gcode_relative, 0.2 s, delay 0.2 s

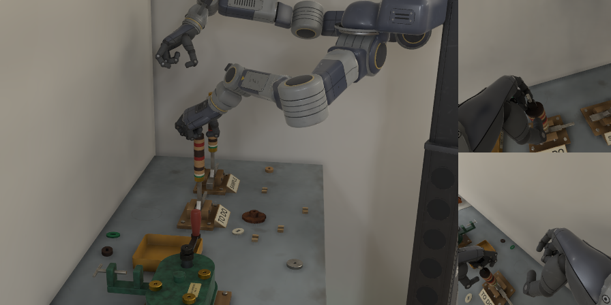R 605 226 396, -37 34 -87, 69 73 0, 24, tips 16 20 107, 17 74 107, 7 44 74, -10 40 66, -21 39 59. L 483 309 239, 20 -35 -91, -87 -50 0, 24, tips 16 -19 106, 16 -74 107, 6 -43 73, -10 -41 63, -21 -39 57. Base. Camera -416 1642 782, 48 -81 -34, -85 -52 1

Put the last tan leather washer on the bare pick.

T1 G91 G1 X0.0 Y0.0 Z0.0 A0.0 B0.0 C0.0 S23.9
T2 G91 G1 X-12.2 Y6.4 Z9.3 A-0.1 B0.1 C1.7 S24.6
T2 M100 (ring) 0.0 0.1 0.9
T2 M100 (little) -0.1 -0.1 1.0
